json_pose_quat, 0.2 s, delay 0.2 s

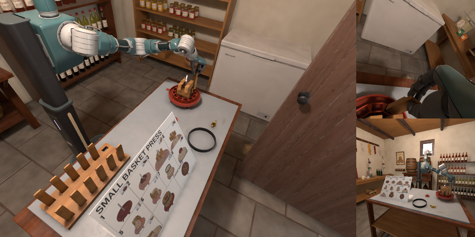R 462 -551 1002, 1 -3 -100, 88 -48 2, 6, tips 16 37 124, 24 57 125, 6 58 125, -10 42 56, -22 42 51. Base. Camera -419 -841 1549, 64 27 -72, 46 -88 8
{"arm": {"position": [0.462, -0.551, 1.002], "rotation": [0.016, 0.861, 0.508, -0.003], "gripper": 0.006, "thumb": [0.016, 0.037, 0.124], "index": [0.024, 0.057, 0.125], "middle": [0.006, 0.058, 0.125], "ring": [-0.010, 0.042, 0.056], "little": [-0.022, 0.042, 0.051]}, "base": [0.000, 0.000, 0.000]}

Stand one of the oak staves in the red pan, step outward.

{"arm": {"position": [0.461, -0.551, 0.999], "gripper": 0.000, "thumb": [0.017, 0.051, 0.119], "index": [0.023, 0.051, 0.123], "middle": [0.006, 0.052, 0.123], "little": [-0.021, 0.042, 0.051]}}
